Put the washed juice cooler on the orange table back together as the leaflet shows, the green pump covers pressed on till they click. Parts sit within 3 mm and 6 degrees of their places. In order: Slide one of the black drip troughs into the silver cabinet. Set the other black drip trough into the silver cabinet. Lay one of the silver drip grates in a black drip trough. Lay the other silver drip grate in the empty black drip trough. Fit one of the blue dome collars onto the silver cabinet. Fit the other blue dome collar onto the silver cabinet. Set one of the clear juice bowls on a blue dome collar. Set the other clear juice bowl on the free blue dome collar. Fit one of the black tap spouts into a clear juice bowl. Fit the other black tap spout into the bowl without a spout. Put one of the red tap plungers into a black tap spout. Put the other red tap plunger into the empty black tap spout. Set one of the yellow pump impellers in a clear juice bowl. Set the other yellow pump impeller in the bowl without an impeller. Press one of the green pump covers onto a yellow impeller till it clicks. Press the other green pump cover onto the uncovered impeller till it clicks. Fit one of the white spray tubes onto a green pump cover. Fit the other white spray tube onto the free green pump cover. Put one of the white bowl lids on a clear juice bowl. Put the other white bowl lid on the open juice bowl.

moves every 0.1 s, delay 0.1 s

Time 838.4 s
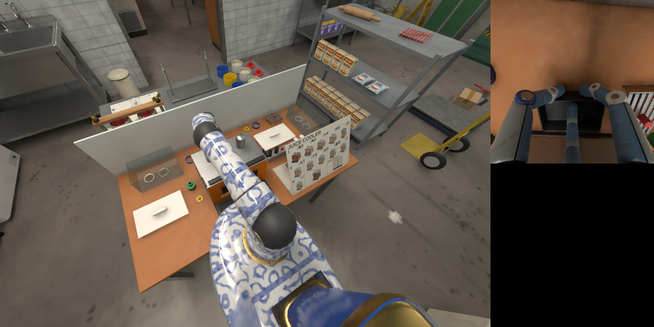C557 R456715410501600500600499506027t500478647i519511646m481511646e471608344

hold
hold
Rt500505500i496498500m504498500
hold
Rt500505500i496498500
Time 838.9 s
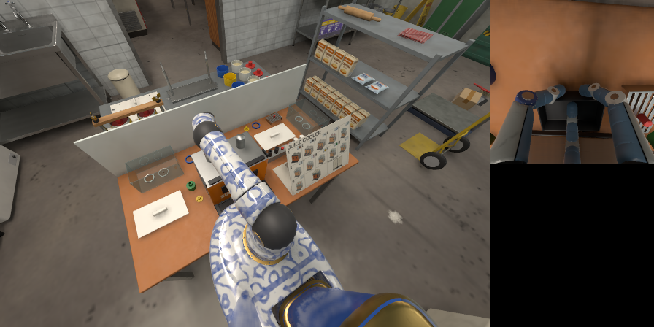C557 R456715410501600500600499506023t500480647i517510647m483510646e471608344

Rt500505500i496497500m504498500
Rt500505500i496497500m504498500
Rt500505500i496497500m504498500
Rt500506500i495498500m504498500
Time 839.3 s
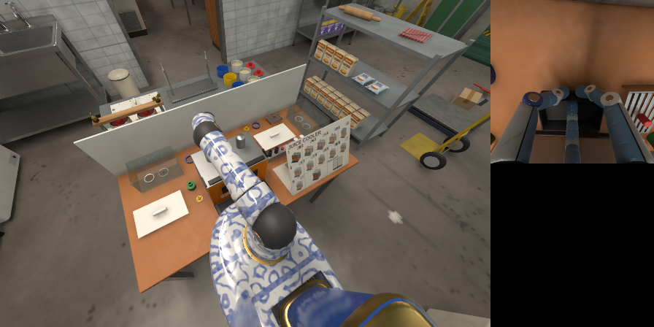C557 R456715410501600500600499506012t500486647i512507647m487508646e471608344

Rt500505500i495498500m504498500
Rt500506500i495497500m504498500
Rt500506500i495497500m500499500
Rt500505497i495497497m505497497
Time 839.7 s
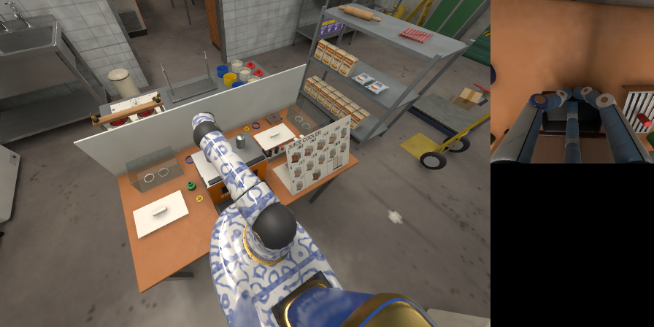C557 R456715410501600500600499506003t500492648i508504647m490506647e471608344

Rt500512492i486492489m515491490
Rt500518487i477487481m524486482
Rt500520486i476486479m526485480
R500495500t500519487i476486481m525485481
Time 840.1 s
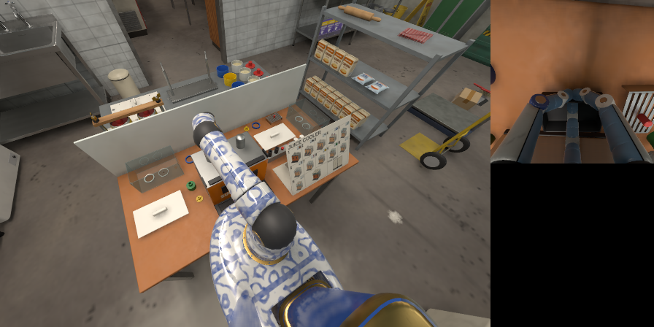C557 R456715410501600500600499506000t500494646i505503645m491506646e471608344

R500486500i477486481
R500478500
R500472501
R500470500
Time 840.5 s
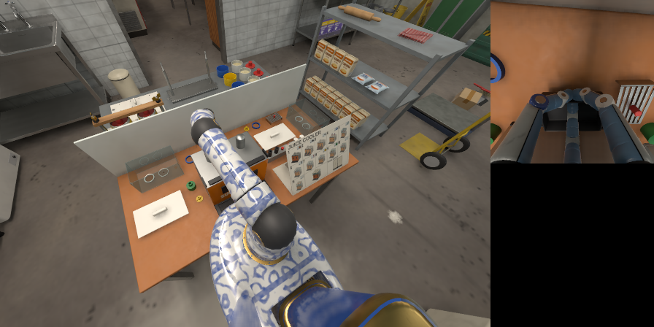C557 R456708410501600500600499506000t500494646i505503645m491506646e471604343

R499469499e496481493
R499472500
R500478500
R500486500
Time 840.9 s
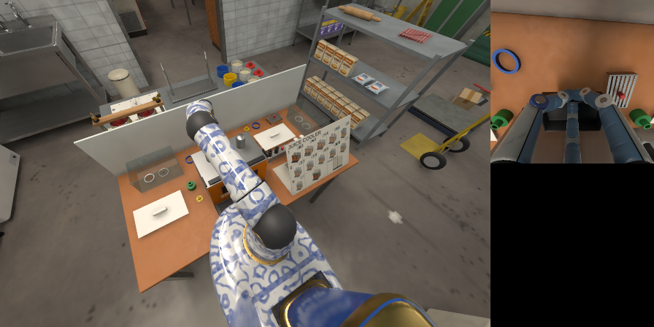C557 R456696410501600500600499505000t500494646i505503645m491506646e470595341

hold
hold
hold
B500498500
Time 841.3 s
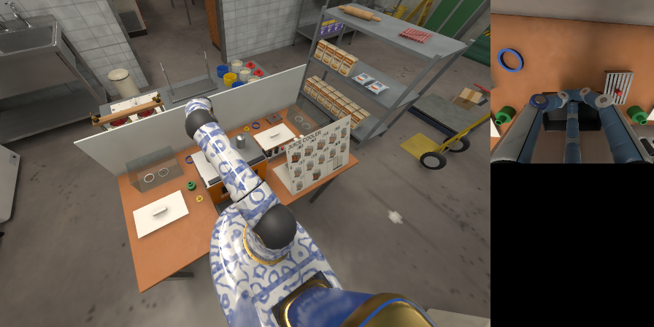C557 R456693410501600500600499505000t500494646i505503645m491506646e470593340

R500499500 B500493500
B500485500
B500478499
B500471499
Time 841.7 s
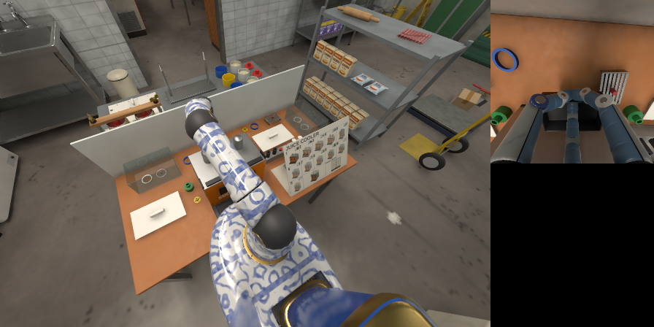C557 R456693410501600500600499505000t500494646i505503645m491506646e469593339

B500465500
B500458500
B500453499
B500448499
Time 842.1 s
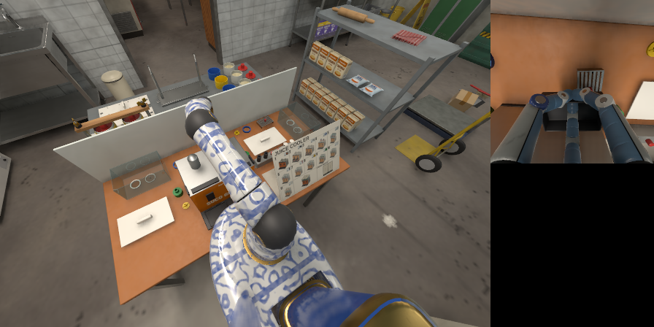C557 R456693410501600500600499505000t500494646i505503645m491506646e468593339

B500445499
B500442499
B500439498
B500438498
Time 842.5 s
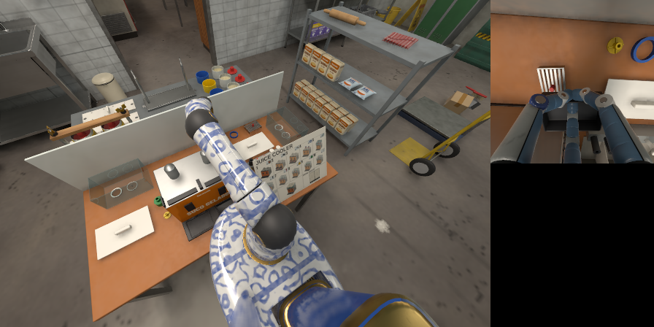C557 R456693410501600500600499505000t500494646i505503645m491506646e467593338

B500438499
B500439499
B500441499
B501444499
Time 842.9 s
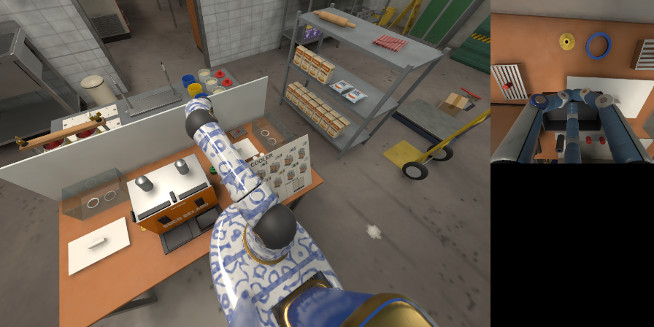C557 R456693410501600500600499505000t500494646i505503645m491506646e467593338

B501447499
B500452499
B500457499
B500463499
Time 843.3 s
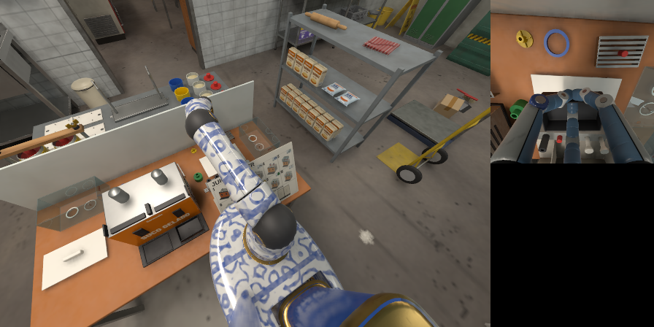C557 R456693410501600500600499505000t500494646i505503645m491506646e467593339

B500470500
B500477500
B500483500
B500491500
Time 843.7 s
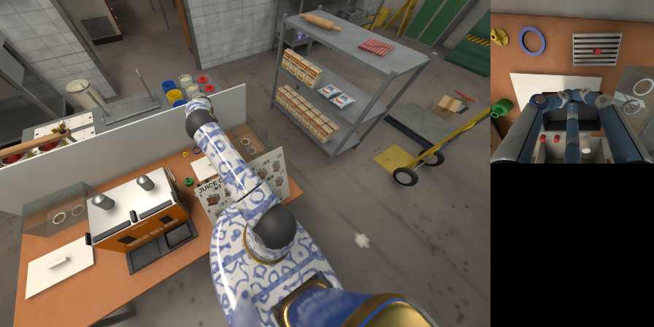C557 R456693410501600500600499505000t500494646i505503645m491506646e469593339

hold
hold
R497492491500496500500
R494483482500491500500
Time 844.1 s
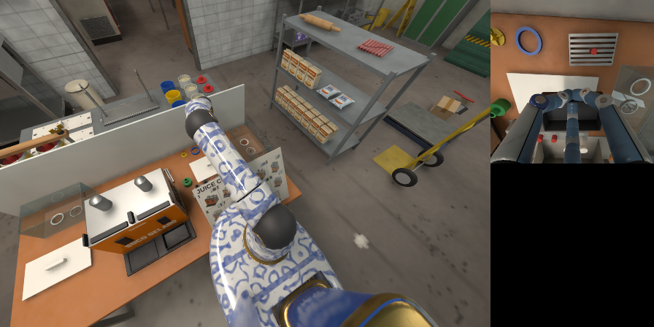C557 R456693410501600500600499506000t500494646i505503645m491506646e470593340

R491475472500487500500
R488469466499484500500
R486465461499481500500
R485462457499479500500
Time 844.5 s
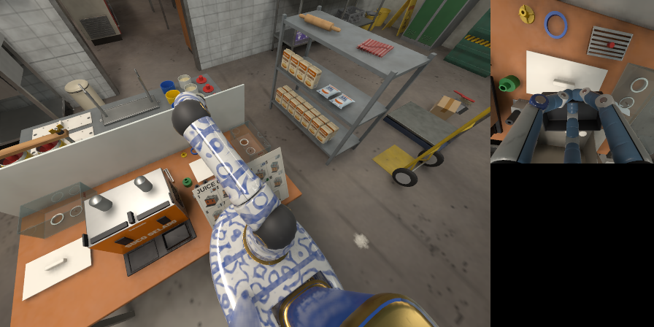C557 R451681397500600500596500527000t500494646i505503645m491506646e467579331

R485462455498479499500
R485463454498479499500
R484465454498478500500
R484467453498478500500
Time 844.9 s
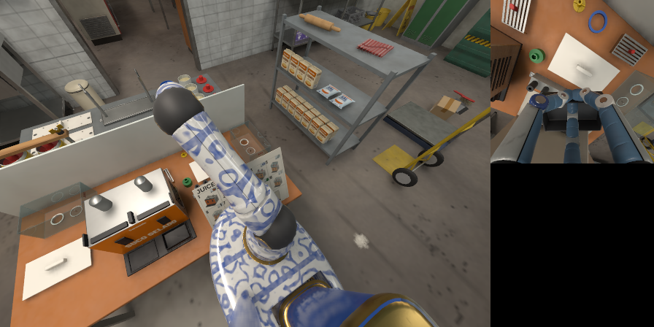C557 R444665377500600499582500557000t500494646i505503645m491506646e468560316

R484468451499478500500
R483470451499478500500
R483472450498478500500
R483474449498478500500
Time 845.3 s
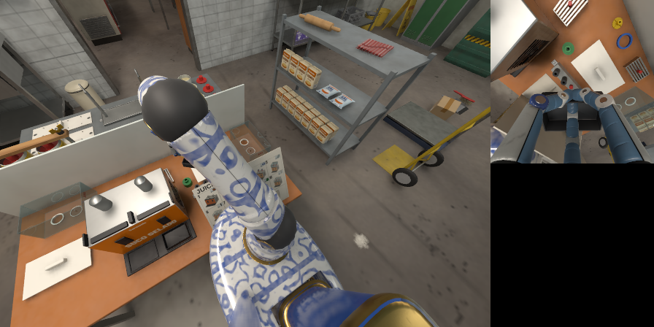C557 R437652356499600498559502581000t500494646i505503645m491506646e474547301

R482476448499478500500
R482478446499478500500
R482481445499478500500
R482484445499478500500
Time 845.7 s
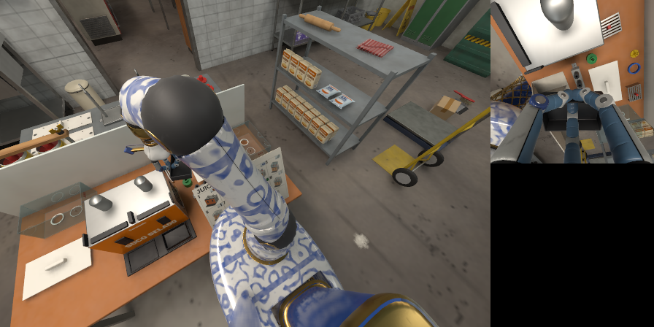C557 R429642333499600497529503596000t500494646i505503645m491506646e482539290

R482487445498478501500
R482489445498479501500
R481492444499479501500
R481495443499479501500
